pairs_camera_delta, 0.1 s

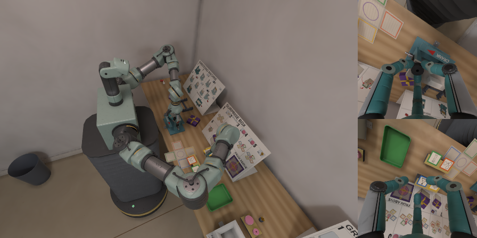R 196 220 870, -4 66 75, -29 -72 63, 44, tips 0 -30 146, 26 15 147, -26 15 147. L -27 -2 1149, -4 66 75, -99 -13 7, 19, tips 0 17 145, 15 -8 145, -17 -9 145. Base. Camera 1008, 4 -66 -75

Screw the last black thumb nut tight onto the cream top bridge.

R: position x=+0 y=+0 z=+0 rotation rx=-0.1 ry=+0.0 rz=+0.0 grip=+1 thumb thumb_x=+0 thumb_y=+1 thumb_z=+0 index index_x=+0 index_y=+0 index_z=+0 middle middle_x=+0 middle_y=+0 middle_z=+0 | L: position x=+0 y=-3 z=+1 rotation rx=+0.0 ry=+0.4 rz=+0.6 grip=+1 thumb thumb_x=+0 thumb_y=-27 thumb_z=-17 index index_x=-36 index_y=+16 index_z=-28 middle middle_x=+35 middle_y=+21 middle_z=-29 | base forward=+0 left=+0 turn_left=+0.0
